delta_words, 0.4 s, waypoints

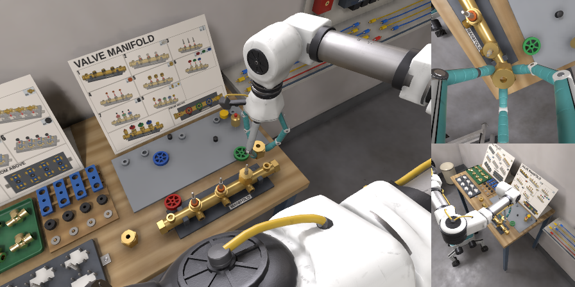R 85 617 430, 0 100 0, 47 0 88, 30, tips 0 -21 198, 19 11 199, -19 11 199. Base. Camera 769, -3 81 59, 100 3 0

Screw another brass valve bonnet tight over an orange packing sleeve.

R left 52 up 11 near 36 ccw 41 close 14t500518494i473485489m526486489 B500500500
